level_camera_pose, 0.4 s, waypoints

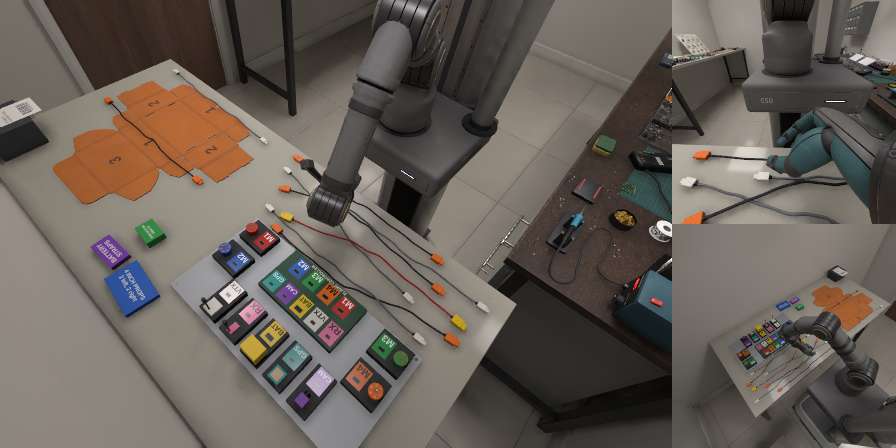R 30 614 561, -37 70 61, 86 1 51, 9, tips 13 24 104, 13 55 105, 5 37 62. Base. Camera 696, 4 82 58, 100 -5 0
R507654390463570561586501551009t500500500i500500500m500500500 B500500500

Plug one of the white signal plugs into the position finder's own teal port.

R510664387457571557577495564009t500499500
